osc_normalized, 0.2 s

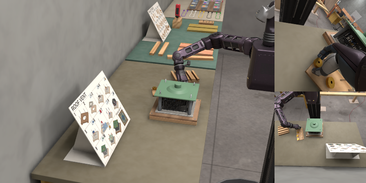R 475 -200 24, 0 0 -100, -50 86 0, 38, tips 13 14 105, 19 65 106, 4 65 105, -8 34 55, -17 33 50. Base. Camera 264 1825 951, 22 -88 -43, -97 -25 2

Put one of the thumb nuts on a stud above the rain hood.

[0.000, 0.000, 0.000, 0.000, 0.000, 0.000, 0.53, 0.000, 0.022, 0.000, 0.000, -0.033, 0.001, 0.002, -0.029, 0.001, 0.000, 0.000, 0.000, 0.000, 0.000, 0.000, 0.000, 0.000, 0.000]
